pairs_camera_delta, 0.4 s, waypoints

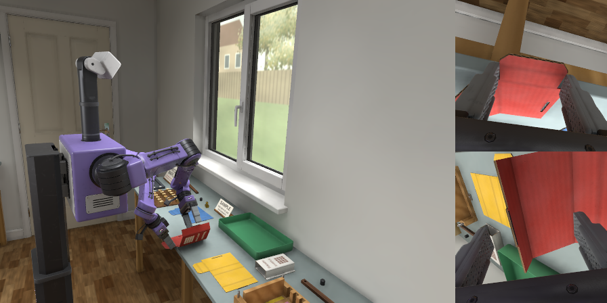R -154 331 1334, 37 84 -40, -44 53 72, 91. L -274 416 1348, 37 80 48, -58 -20 79, 69. Base. Camera 1486, 4 -98 -22

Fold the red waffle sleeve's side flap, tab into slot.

R: position x=+8 y=-33 z=-17 rotation rx=+6.3 ry=-0.7 rz=+4.5 | L: grip=-3 | base forward=+0 left=+0 turn_left=+0.0
